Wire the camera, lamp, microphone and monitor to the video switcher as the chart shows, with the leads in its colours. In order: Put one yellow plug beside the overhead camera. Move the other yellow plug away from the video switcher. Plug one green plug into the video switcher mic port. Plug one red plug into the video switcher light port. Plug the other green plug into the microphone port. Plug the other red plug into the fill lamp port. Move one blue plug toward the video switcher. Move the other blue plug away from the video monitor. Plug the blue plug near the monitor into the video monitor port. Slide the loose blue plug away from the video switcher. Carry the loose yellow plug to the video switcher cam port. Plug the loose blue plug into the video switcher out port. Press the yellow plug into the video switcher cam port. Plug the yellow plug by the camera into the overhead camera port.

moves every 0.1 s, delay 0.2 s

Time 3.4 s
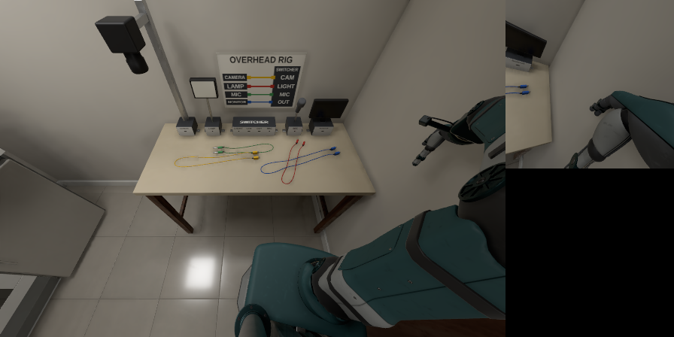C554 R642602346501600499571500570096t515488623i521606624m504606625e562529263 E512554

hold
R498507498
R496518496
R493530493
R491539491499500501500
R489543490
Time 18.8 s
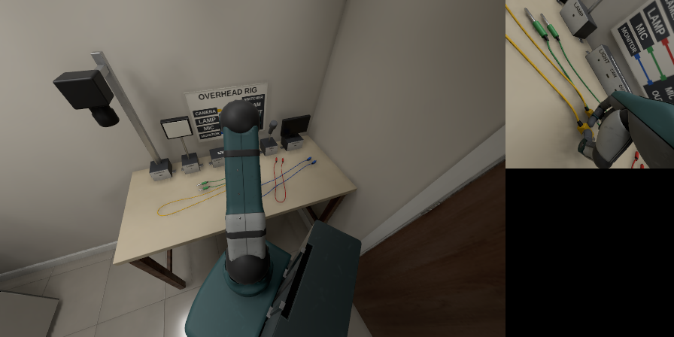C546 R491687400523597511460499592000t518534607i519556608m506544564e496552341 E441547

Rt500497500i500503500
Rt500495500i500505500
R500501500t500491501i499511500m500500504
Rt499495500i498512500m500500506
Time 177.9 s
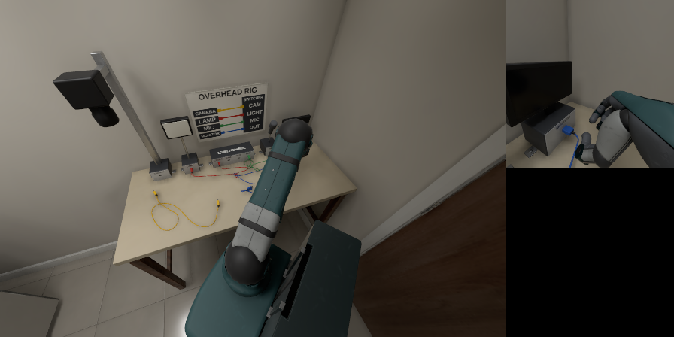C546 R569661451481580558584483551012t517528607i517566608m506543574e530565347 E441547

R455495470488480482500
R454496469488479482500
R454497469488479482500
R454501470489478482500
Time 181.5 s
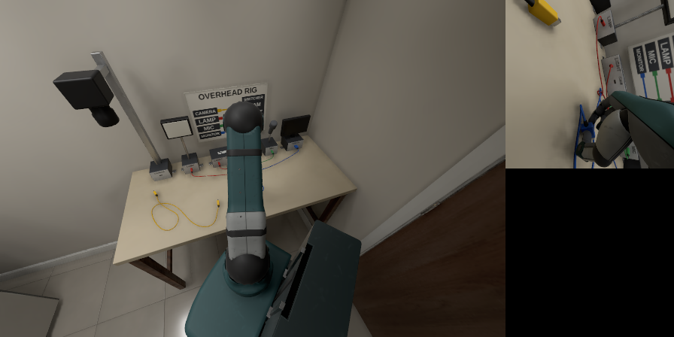C546 R498689394540586530440500580005t518532607i518562608m506543574e498554344 E441547

Rt500502500i501495500
Ri500495500
Rt500502498i500496498
Rt501510494i502490493m500500497
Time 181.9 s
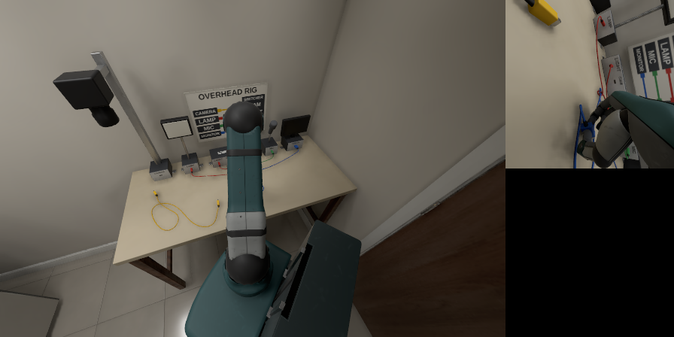C546 R498689394540586530440500580002t518533607i519557609m506543574e498554343 E441547

Rt502517489i503485488
Rt502518489i503484489m500500497
Rt502520488i503482488m500500497
Rm500500497
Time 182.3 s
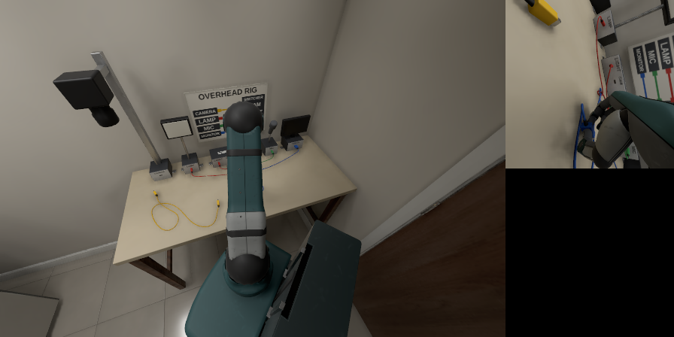C546 R498689394540586530440500580000t518534606i520556607m506543571e498554344 E441547

Rm500500497
Rm500500497
hold
Rm500500497
hold
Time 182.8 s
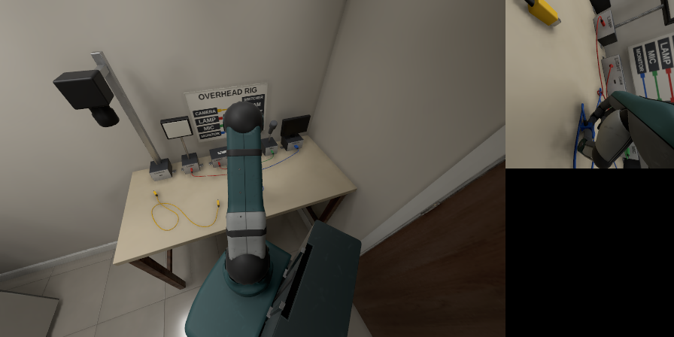C546 R498689394540586530440500580000t518534606i519555608m506544566e498554344 E441547

Rm500500497
hold
hold
Rm500502499
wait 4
R501486501499500499500
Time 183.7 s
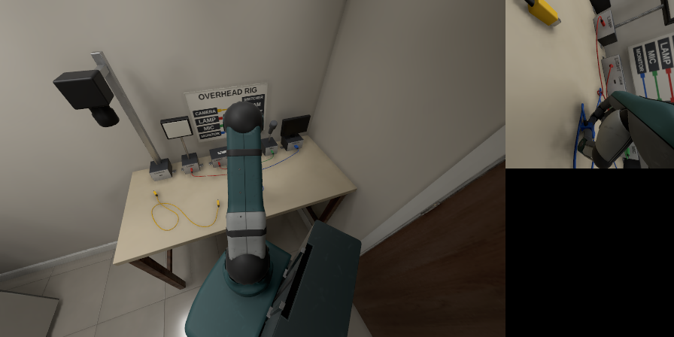C546 R498689394540586530440500580001t518535606i519555608m506545562e498554344 E441547

R502474502498498498500
R505476498496495494500
R509487495493491490500
R511495495492489488500
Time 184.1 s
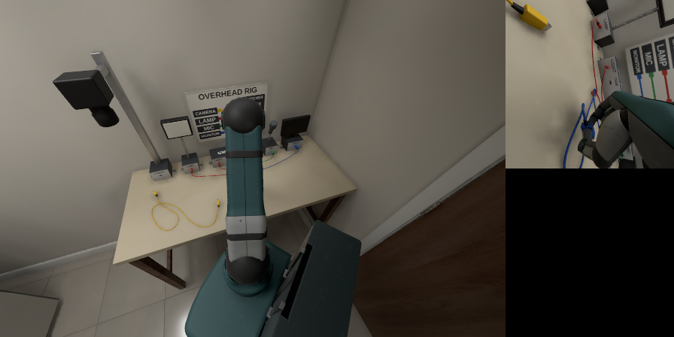C546 R500680394544585529436507576000t518535606i519555608m506545562e499547336 E441547

R512498494491488488500
R512499492491488488500
R512499491491487489500
R513499491491487489500
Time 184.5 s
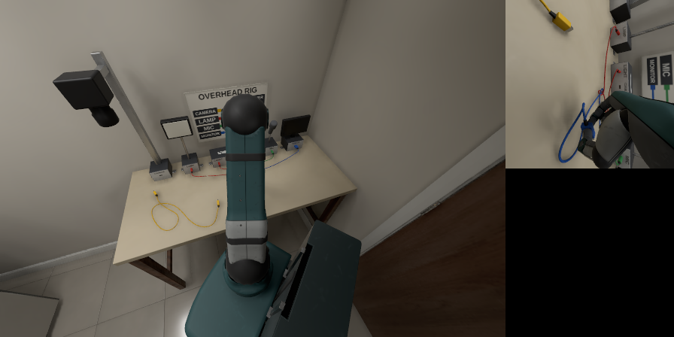C546 R505679391553580527427526564000t518535606i519555608m506545563e500544332 E441547

R514500491491487490500
R514500491491487491500
R514500493490487491500
R516501496490486492500
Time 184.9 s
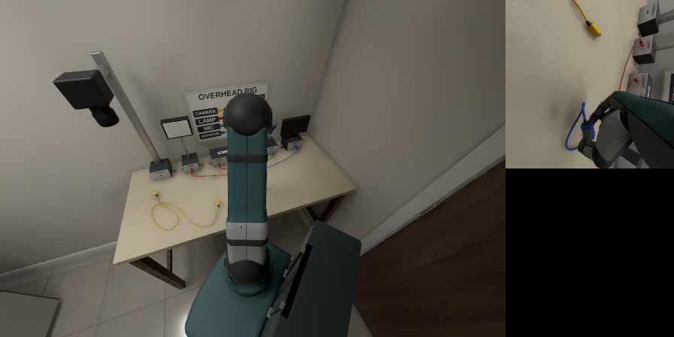C546 R510679387559575529422545544000t518535606i519555608m506545563e502543329 E441547

R517502499490486492500
R518503500490486493500
R519503501490486494500
R519503501490486495500
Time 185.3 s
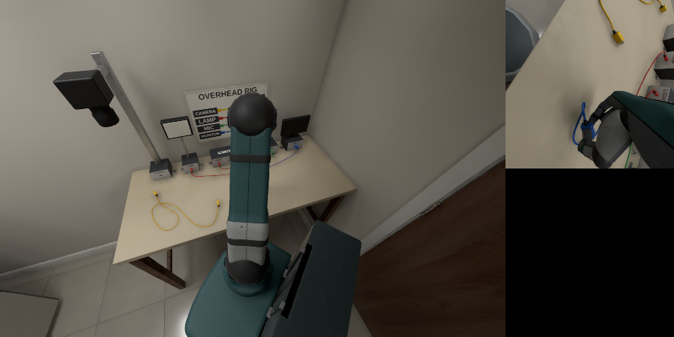C546 R518680387562572531422560516001t518535606i519555608m506545563e504544330 E441547

R519503500489485495500
R518503500490485496500
R517503501491486497500
R514506504493490498500
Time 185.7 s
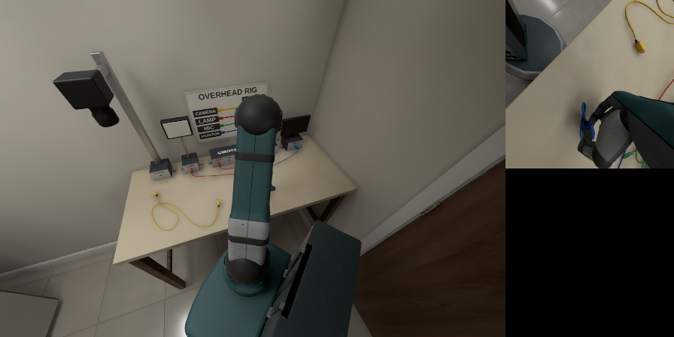C546 R524681387560572534425566493001t518535606i519555608m506545563e508546333 E441547

R509510509495493499500
R505512513
R502511514499499500500
R501507509
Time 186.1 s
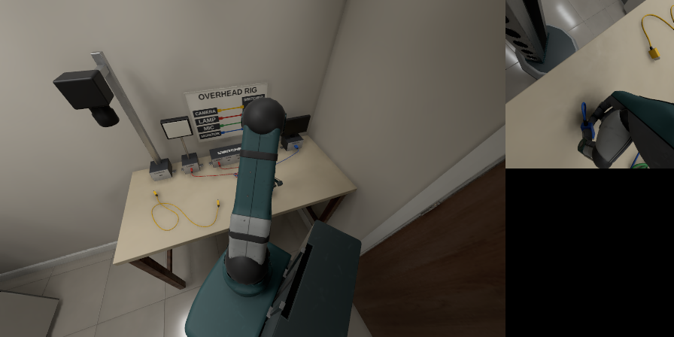C546 R529686391557574535428566479001t518535607i519555608m506545563e510550338 E441547

hold
hold
hold
hold
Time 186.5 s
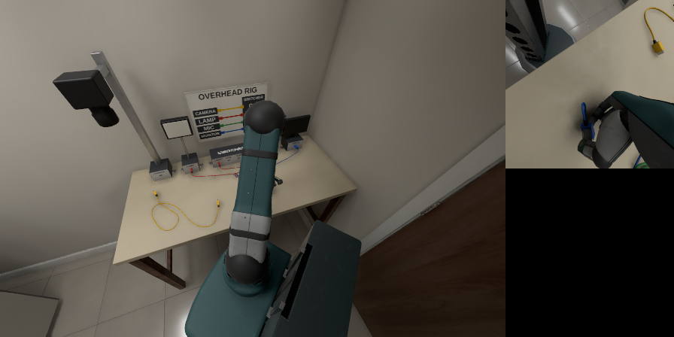C546 R529687393557574535428566479001t518534607i519555608m506545563e511552341 E441547

R509494501499499500500
R519490502498498499500
R527493502497498500500
R531500503496498500500
R527506503496499500500
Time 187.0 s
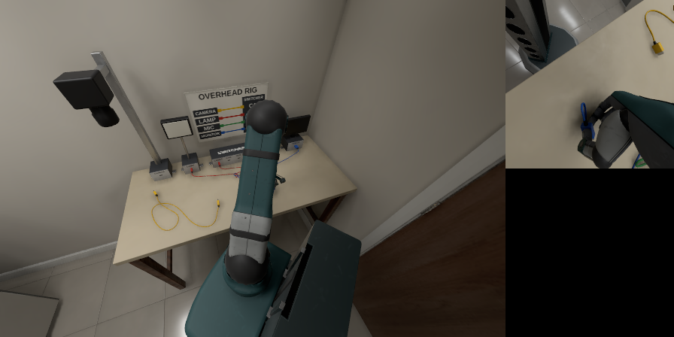C546 R534684394557574535429566476001t518534607i519555608m506545563e514551340 E441547

R519509502498499500500t502521487i504481486
R510506500
R503502500500500500500
hold
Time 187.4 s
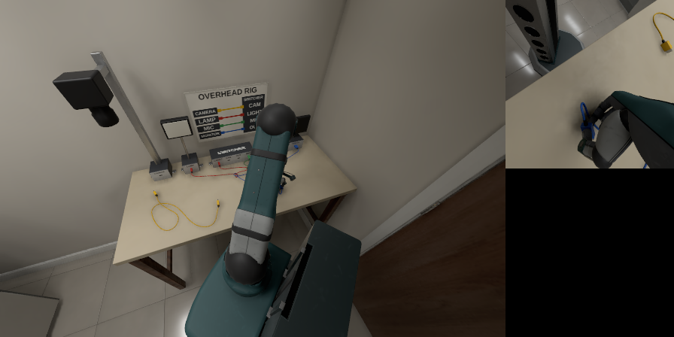C546 R544687395556576532429565471001t518534607i519555608m506545563e519555342 E441547

hold
Rt501518489i503484488m500499501
R500499500t500506497i501498495m500499505
R500498500t499490501i498516499m500498508
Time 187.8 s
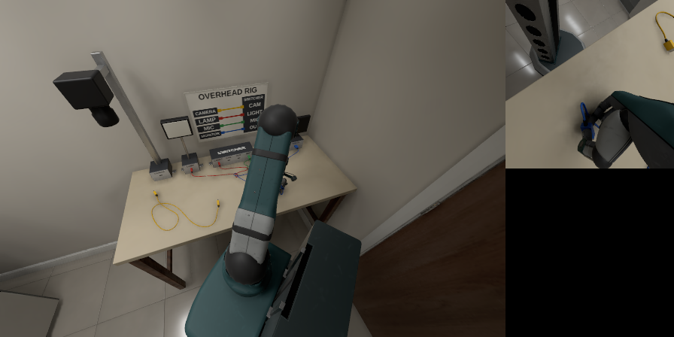C546 R544687395557576532429565472001t518534607i519556608m506545563e519555342 E441547

R500496500t497482501i497520500m500500506
R500496499t496481501i496522501m500500506
R499496499t498489500i497516500m500500505
R499497500t500496499i498512499
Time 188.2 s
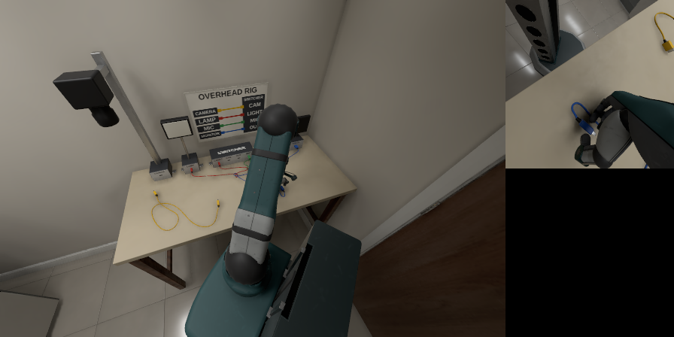C546 R544685395557576532429565472023t515520608i517572607m506544571e518554341 E441547

R500497500i498508499
Ri499505500
Ri500500501
Ri500495501
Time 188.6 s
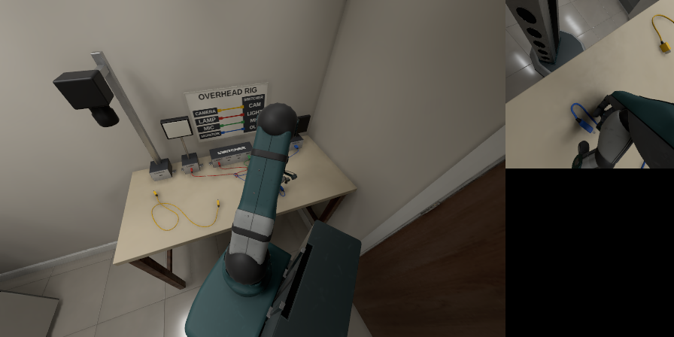C546 R544684395557576532429565472033t516516607i515584607m506544574e518553340 E441547

Ri501493501
hold
Ri500498500
R500499501
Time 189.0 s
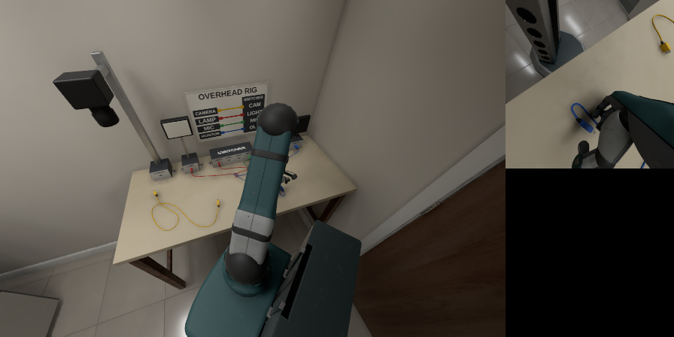C546 R544684395557576532429565472030t516516607i516578608m506544574e518553340 E441547

R503496504
R507494507500501500500
R508496506
R508498505500501500500
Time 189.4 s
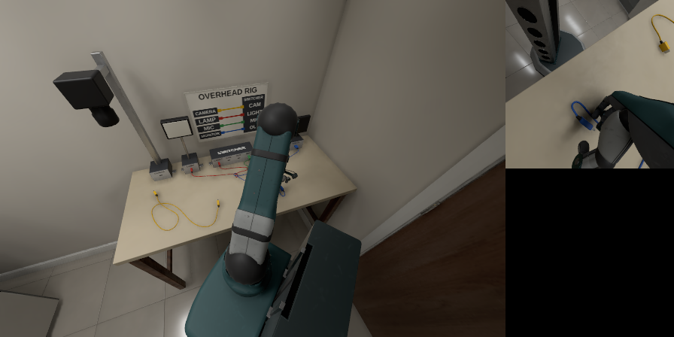C546 R546682397557576532429565472030t516516607i516578608m506544574e519553340 E441547

R508499504500501500500
R508499503500502500500
R508499503500502500500
R508500503
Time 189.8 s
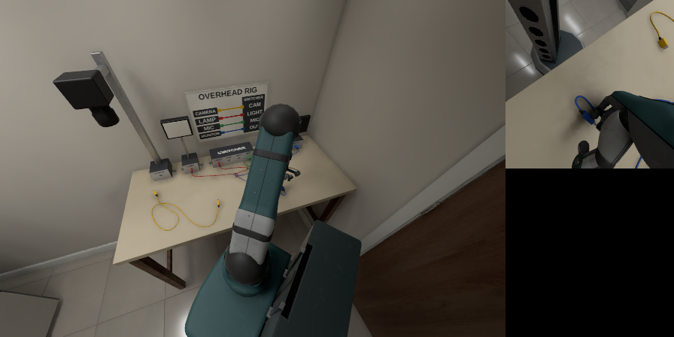C546 R549682398557576530428565474030t516516607i516578608m506544574e520554341 E441547

R508501503500501500500
R508501503500502500500
R506498502
R504494501500501500500
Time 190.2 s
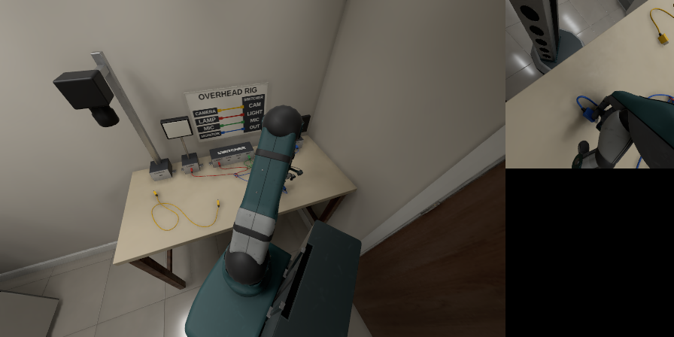C546 R552682399558576529428565475030t516516607i516578608m506544574e522556342 E441547

R502487500
R500484499
R500489499
R500496500
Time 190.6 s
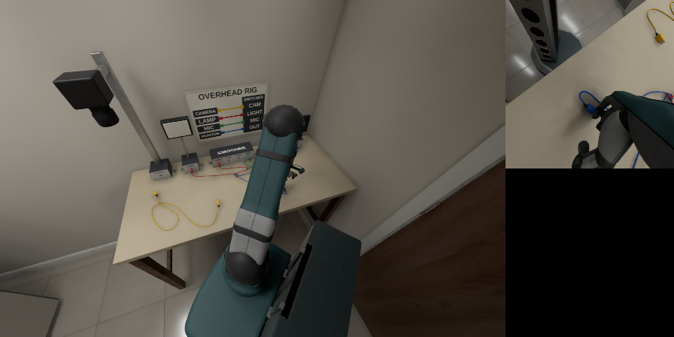C546 R553677399558576529428565476030t516516607i516578608m506544574e521553339 E441547

hold
hold
hold
R499485500500501500500t500502500i500499500
R499472499501504500500t501506499i501494498m500500498
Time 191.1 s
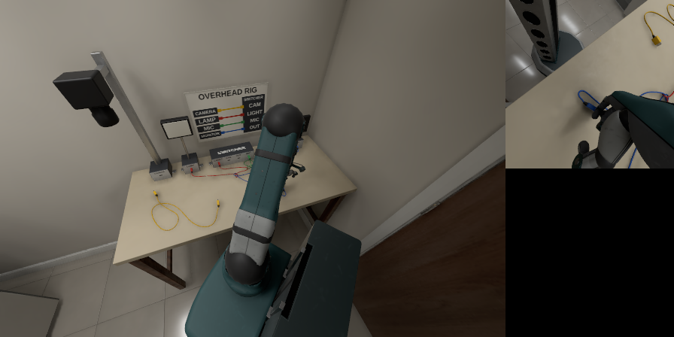C546 R553677400558576529428565476030t516516607i516578608m506544574e521553339 E441547

R495472497504513500500t501503500i501496500m499500500
R492480497507523501500t501505499i501495499m500500499
R491488498508529502500t501511497i502490497m500500497
R491493497508531503500t500501500i500497500m501500500
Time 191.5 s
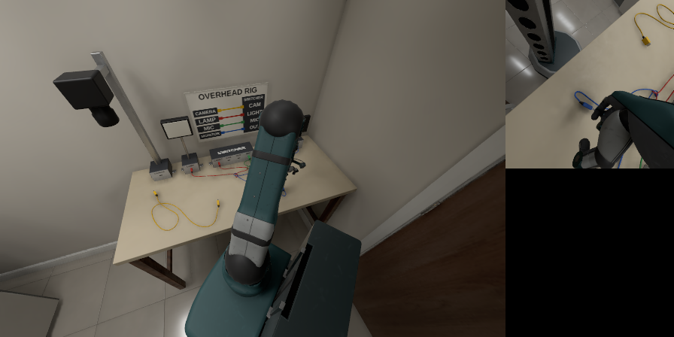C546 R552667399562575524425565488024t516520606i517574607m506544574e518547332 E441547

R491494497509531504500t500497501i499504502m500500502
R491494497509531504500
R491494497510531505500
R491494496510530506500i500501500
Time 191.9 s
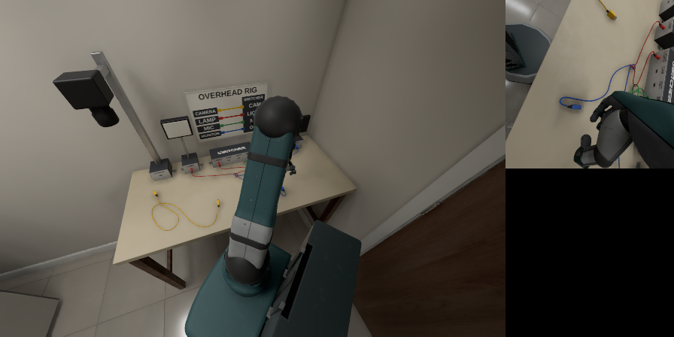C546 R548663397564576504427560531020t517522606i517571607m506544574e516544328 E441547

R492493496510530507500t500499500
R493493496510530507500
R493494496510530508500
R493494496510529509500
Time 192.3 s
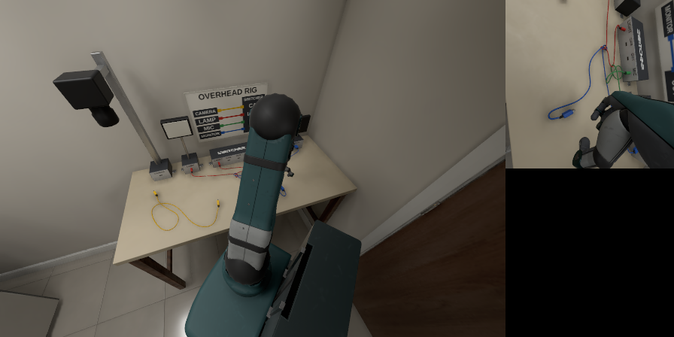C546 R545661394555583488445547569023t517520607i517574608m506544575e514540323 E441547

R493494496511529509500
R493494495511529510500
R493494494511528511500
R494493494512528511500
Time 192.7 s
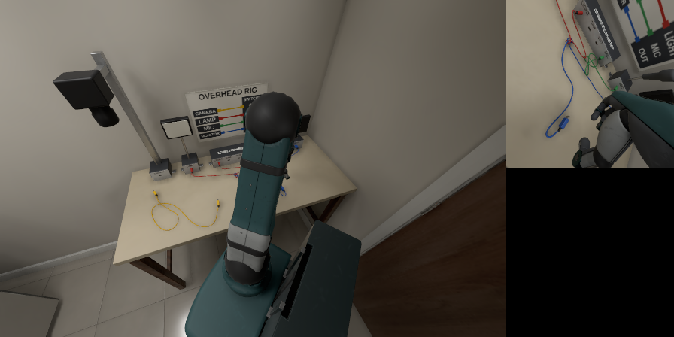C546 R541659392535592481476528593024t517520607i517574608m506544575e513538317 E441547

R494494494512528512500
R494495494512527512500
R495495495511523511500
R496496495508518509500
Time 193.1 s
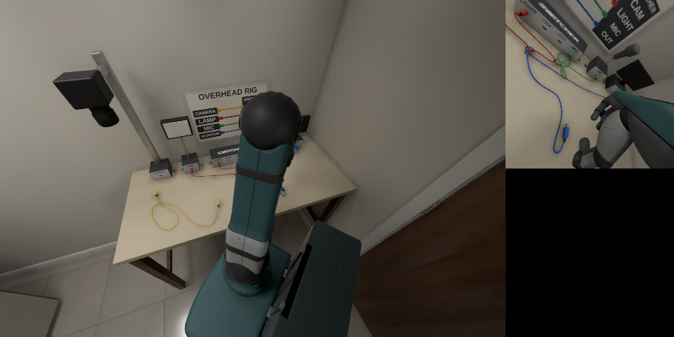C546 R537656390512599488514510598024t517520607i517574608m506544575e511535311 E441547

R498498497504510505500
hold
hold
R500500500500500500500
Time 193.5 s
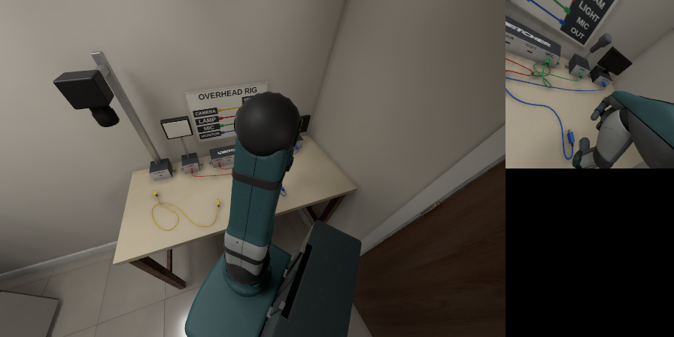C546 R536655388499600497535504594024t517520607i517574608m506544575e510534308 E441547

B499500506
B499500515
B498500527
R499500500 B496500537
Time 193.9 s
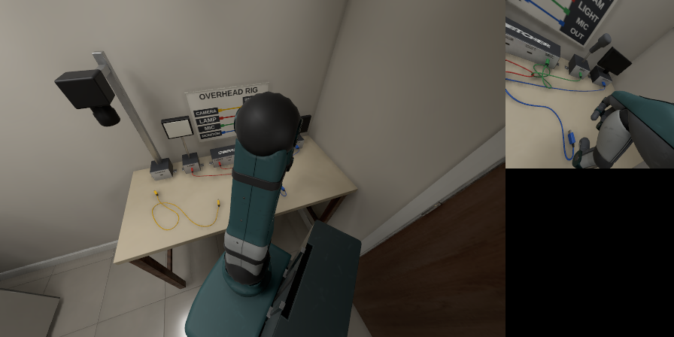C546 R536655388499600497535504594024t517520607i517574608m506544575e510534308 E441547

B495500547
B495500556
B494500564
R499500500 B493500570
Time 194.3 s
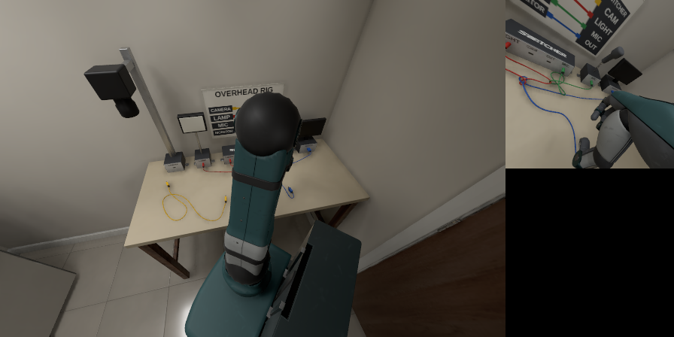C546 R535655388499600497535504594024t517520607i517574608m506544575e510534308 E441547

B493500574
B492499577
R499500501 B492499579
B492499580
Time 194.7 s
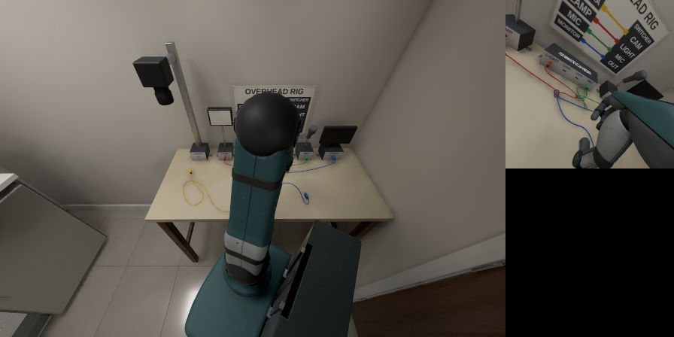C546 R535655388499600497534504594024t517520607i517574608m506544575e510534308 E441547

B492499578
B493499576
B493499571
B494500565
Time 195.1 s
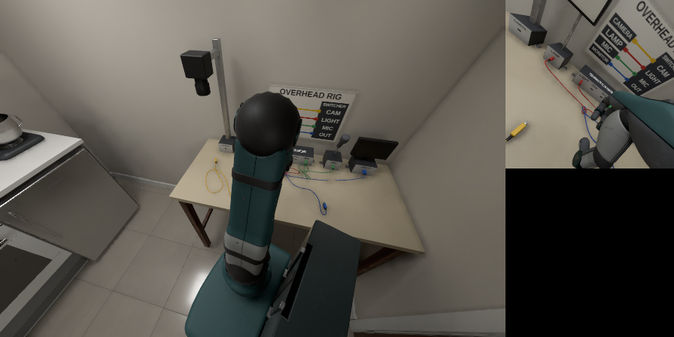C546 R535655389499600497534504594024t517520607i517574608m506544575e510534309 E441547

R500500500 B494500558
B495500550
R500500500 B496500540
B497500530
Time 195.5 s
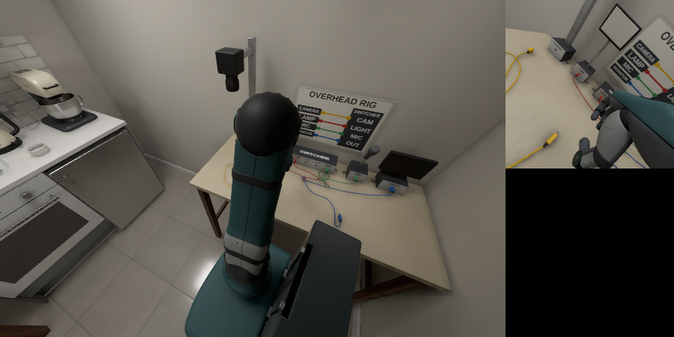C546 R535655388499600497534504594024t517520607i517574608m506544575e510534308 E441547

B498500519
R500500500 B500500509
R501500500 B505500503
B515500503
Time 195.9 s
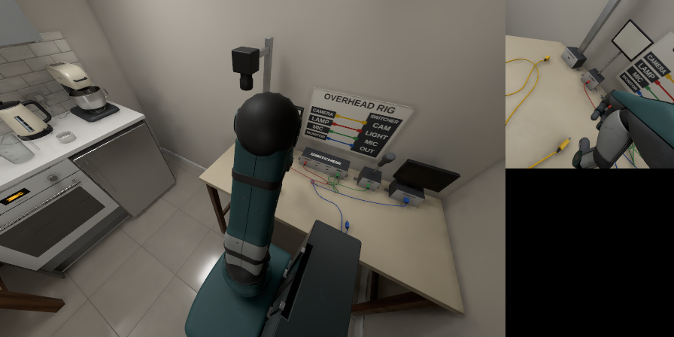C546 R535655388499600497534503594024t517520607i517574608m506544575e510534308 E441547

B527500506
B538500509
B547500512
B555501514
